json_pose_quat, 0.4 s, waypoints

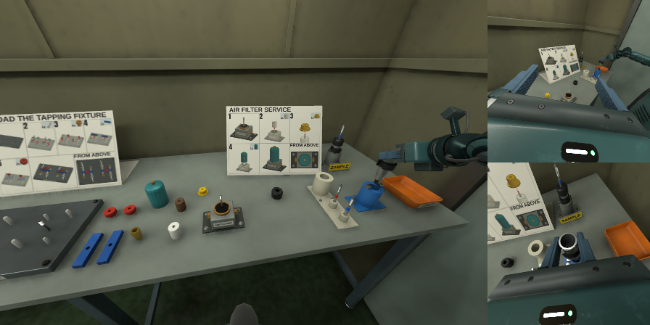R 537 -438 197, 81 2 -58, 3 -100 -1, 31. L 278 279 384, 74 -67 -7, -68 -73 -12, 110. Base. Head 0 33. Camera 119 0 444, 84 0 -54, 0 -100 0
{"right": {"position": [0.537, -0.438, 0.197], "rotation": [0.008, -0.889, -0.010, -0.459], "gripper": 0.031}, "left": {"position": [0.278, 0.279, 0.384], "rotation": [0.209, 0.666, -0.304, 0.649], "gripper": 0.110}, "base": [0.000, 0.000, 0.000], "head": [0.002, 0.575]}

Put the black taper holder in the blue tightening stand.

{"right": {"position": [0.537, -0.438, 0.170], "rotation": [0.008, -0.888, -0.010, -0.460], "gripper": 0.000}}
